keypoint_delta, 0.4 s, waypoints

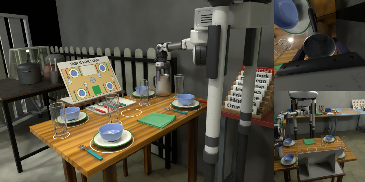R 178 341 1572, 0 100 -1, 71 0 70, 85. Base. Camera 1216, -1 27 96, 100 5 0

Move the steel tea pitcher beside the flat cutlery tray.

R450417487514500505484499497 B500500500
